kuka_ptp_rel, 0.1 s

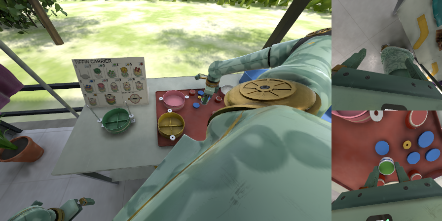R joints 71 106 -100 103 106 -64 -4, 236 -593 879, 0 0 -100, 32 -95 0, 44. L joints 2 5 -8 112 56 -136 61, 342 218 769, 0 0 -100, 0 -100 0, 110. Torso joints 354. Base. Head -50 52. Camera 109 -58 1384, 40 -47 -78, -76 -65 0

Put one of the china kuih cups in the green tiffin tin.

R: PTP_REL {A1 -0.53, A2 -0.66, A3 2.45, A4 3.50, A5 -0.89, A6 -2.45, A7 5.82}
R: GRIP(38.9)
